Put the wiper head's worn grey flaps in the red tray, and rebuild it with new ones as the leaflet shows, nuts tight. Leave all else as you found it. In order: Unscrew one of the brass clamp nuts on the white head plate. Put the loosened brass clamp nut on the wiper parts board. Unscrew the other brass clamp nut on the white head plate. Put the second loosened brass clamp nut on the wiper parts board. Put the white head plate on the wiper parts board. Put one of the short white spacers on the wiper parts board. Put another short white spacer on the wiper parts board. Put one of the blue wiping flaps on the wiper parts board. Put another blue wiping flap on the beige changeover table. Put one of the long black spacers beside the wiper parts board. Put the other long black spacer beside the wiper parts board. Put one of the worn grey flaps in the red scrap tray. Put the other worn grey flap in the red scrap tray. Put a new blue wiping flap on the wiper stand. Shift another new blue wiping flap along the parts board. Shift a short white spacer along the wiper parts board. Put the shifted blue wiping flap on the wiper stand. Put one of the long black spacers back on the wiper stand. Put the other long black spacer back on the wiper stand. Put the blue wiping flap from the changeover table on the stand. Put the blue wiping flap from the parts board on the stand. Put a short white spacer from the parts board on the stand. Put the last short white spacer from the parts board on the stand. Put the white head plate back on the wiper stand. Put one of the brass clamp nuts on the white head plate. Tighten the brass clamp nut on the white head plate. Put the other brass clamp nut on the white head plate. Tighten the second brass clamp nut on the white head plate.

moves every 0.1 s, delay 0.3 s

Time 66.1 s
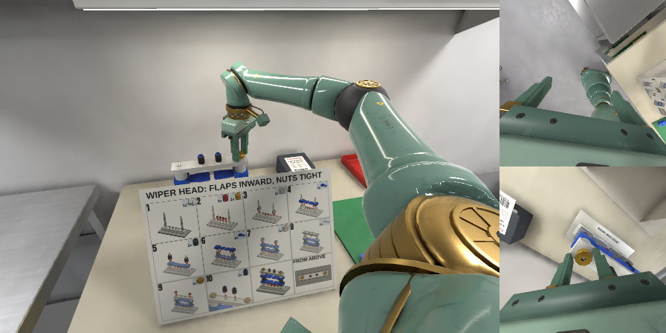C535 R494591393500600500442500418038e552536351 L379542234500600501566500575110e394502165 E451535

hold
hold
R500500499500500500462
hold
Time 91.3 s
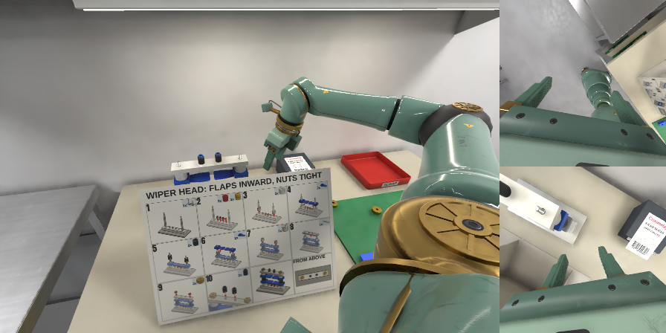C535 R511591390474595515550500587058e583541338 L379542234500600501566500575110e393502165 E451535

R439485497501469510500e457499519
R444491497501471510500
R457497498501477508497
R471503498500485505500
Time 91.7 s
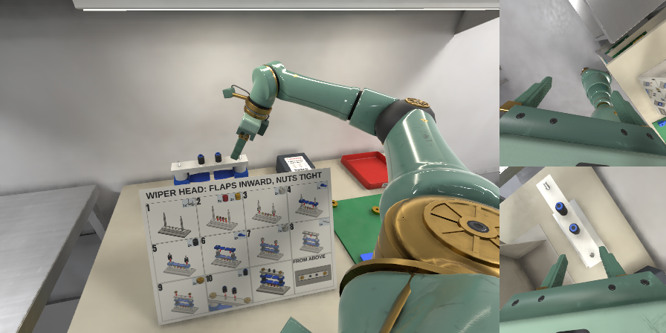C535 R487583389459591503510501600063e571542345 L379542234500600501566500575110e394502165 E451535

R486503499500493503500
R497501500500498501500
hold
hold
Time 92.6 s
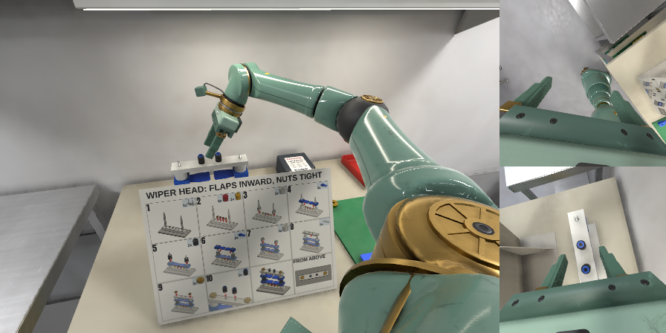C535 R470583389451587490479500598060e554543350 L379542234500600501566500575110e394502165 E451535

R501512500
hold
hold
R500500499500500500460
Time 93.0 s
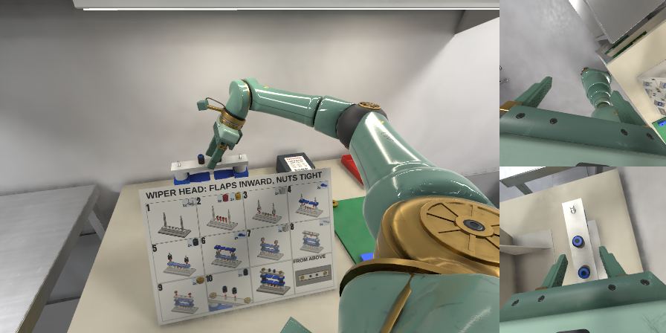C535 R471594388451587489479500598060e555547350 L379542234500600501566500575110e394502165 E451535

R500500499500500500460
R500500500500500500461
hold
hold
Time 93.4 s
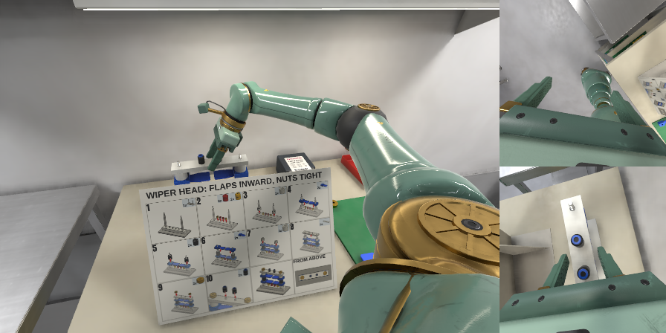C535 R471594388451587490479500598040e555547350 L379542234500600501566500575110e394502165 E451535

hold
R501487500
R501474499
R505462499500501500500
R512458499500503500500
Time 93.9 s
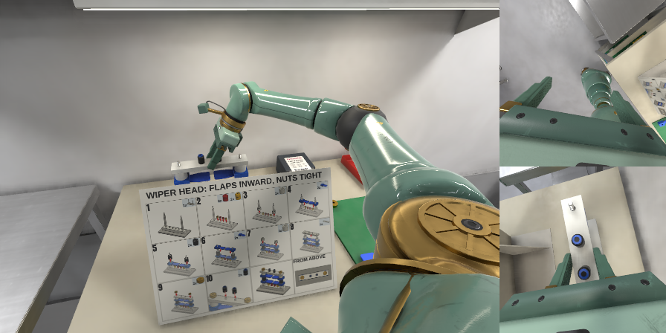C535 R471594388451587489479500598039e555546350 L379542234500600501566500575110e394502165 E451535

R528462498500507500500
R542472497500510500500
R555484497500513500500
R561494497499515500500
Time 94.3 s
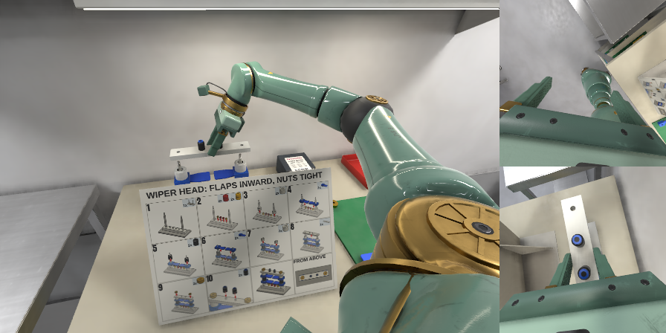C535 R473580388451587491481500598039e557542350 L379542234500600501566500575110e394502165 E451535

R563502496499515500500
R563506496500515500500
R562509496500515500500
R563512496499515500500
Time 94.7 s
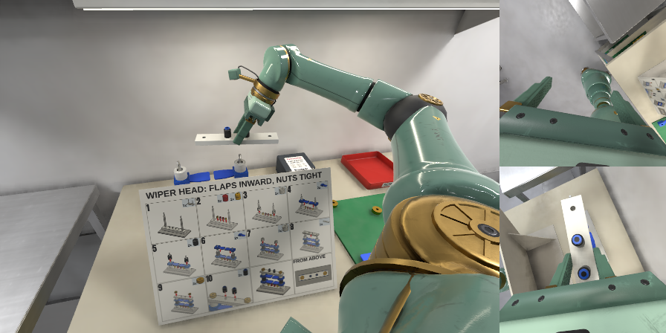C535 R495572387450587500500500600039e577540342 L379542234500600501566500575110e394502165 E451535

R562514496499515500500e535501462
R561514497500515500500e532503459
R561515497500515500500e527501460
R561517496499515499500e523502461
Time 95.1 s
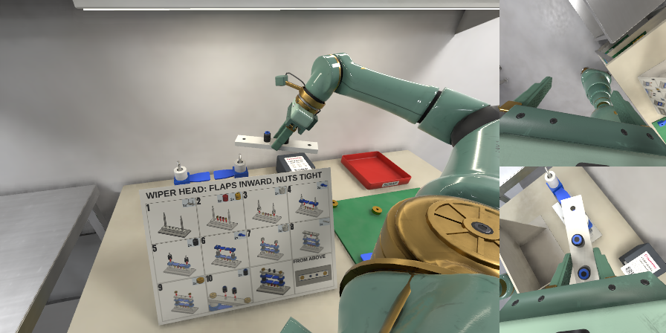C535 R522576385451586512523500597039e597539326 L379542234500600501566500575110e394502165 E451535

R560518496500515499500e518503465
R560519497500515499500e515504466
R561519497500515500500
R560519497500515500500
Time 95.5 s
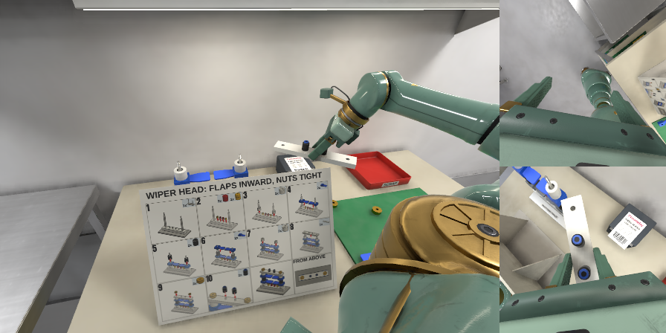C535 R548584384455586522544500590039e609540309 L378542234500600501566500575110e393503165 E451535

R560520496500515500500
R560521496500515499500e505509479
R559522497500514499500
R559523497500514500500
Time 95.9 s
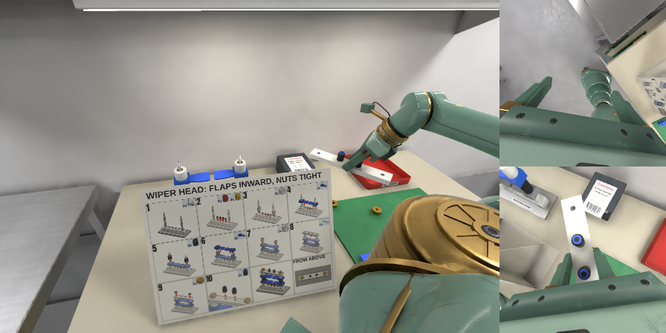C535 R578594382462586533566500575039e615543292 L378542234500600501566500575110e393503165 E451535

R559523496500515500500
R559523496500515499500e500514493
R559523496500515499500
R558524497500514500500
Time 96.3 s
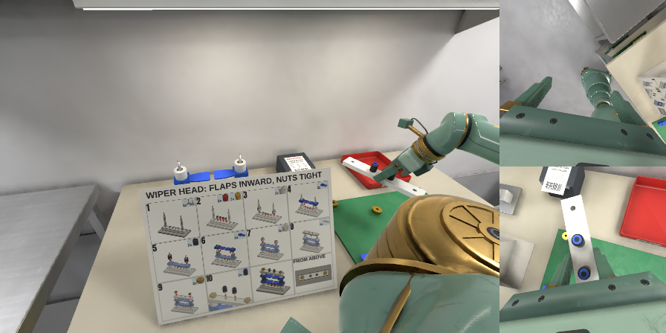C535 R601602380469587539579501562039e616546287 L379542234500600501566500575110e394502165 E451535

R556524497501513499500
R551523498501513499500
R539518498500510499500
R526512499500507499500
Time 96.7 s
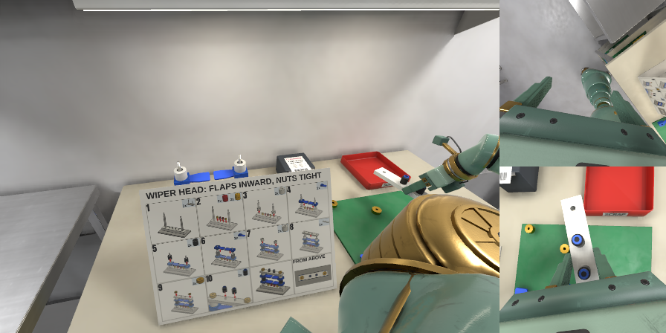C535 R626614378477587545590501543039e615552287 L378542234500600501566500575110e393503165 E451535

R513505500
hold
hold
hold
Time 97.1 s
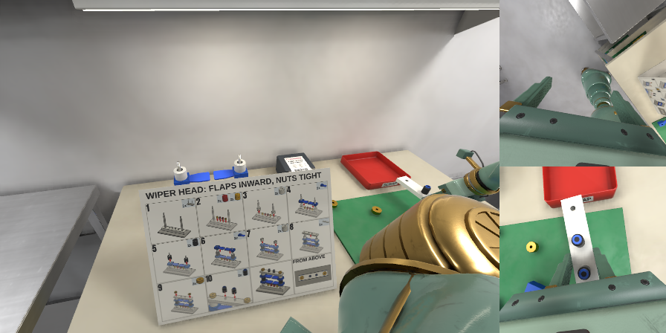C535 R644622377485587548596500529039e613557292 L378542234500600501566500575110e393503165 E451535

R500499500
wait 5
R499499500
hold
R500499500
hold
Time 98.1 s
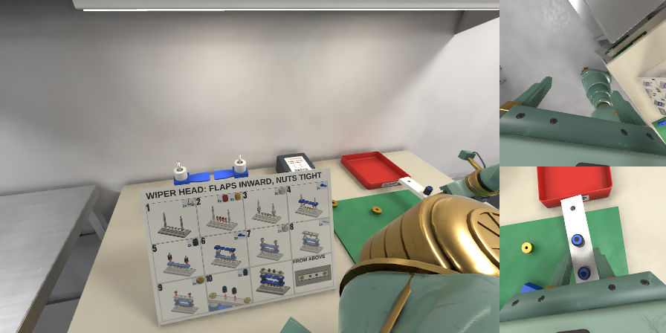C535 R645623377486587548596500529039e613558292 L378542234500600501566500575110e393503165 E451535

hold
R500509499
R501519498
R501524499
R500525499
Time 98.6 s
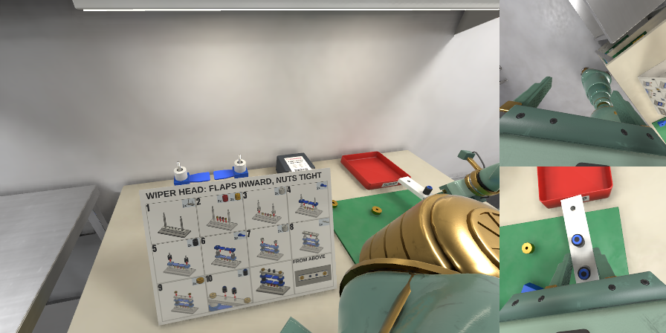C535 R644623377486587548596500529039e613559293 L378542234500600501566500575110e393503165 E451535

R500521499
R500514499
R500506500
R500501500
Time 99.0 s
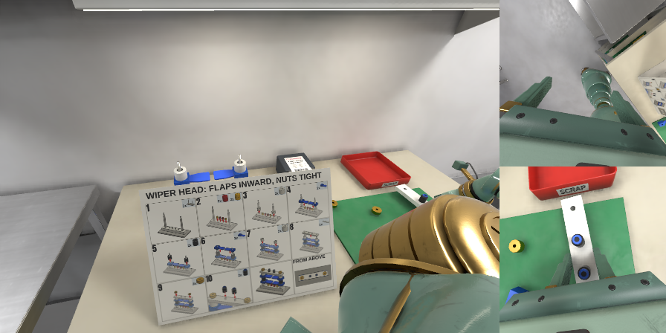C535 R644634377486587548596500529039e610565296 L378542234500600501566500575110e393503165 E451535

hold
hold
hold
R500500500500500500521
